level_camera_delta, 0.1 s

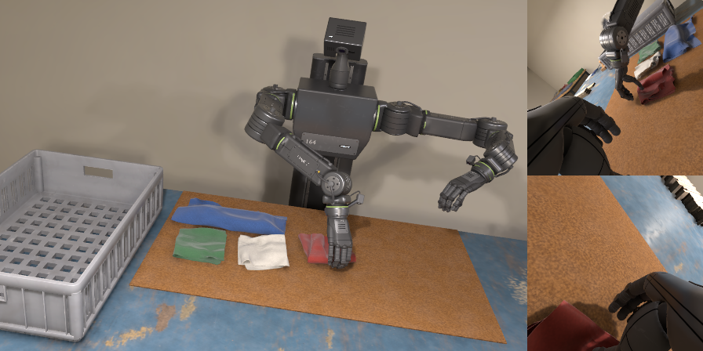R 282 779 1222, -4 98 17, 23 18 -96, 40, tips 13 13 105, 18 66 105, 3 66 105, -11 66 102, -23 68 92. L 592 650 1333, -23 97 -12, 85 26 46, 46, tips 12 -10 105, 17 -69 105, 3 -68 105, -11 -69 102, -23 -71 92. Base. Camera 807, 4 41 91, 99 -10 0

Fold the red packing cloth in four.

R500499497500500500499t500500500i500499500m500500500r500500500l500499500 L500500500500500500499t500500500i500500500m500500500r500501500l500500500
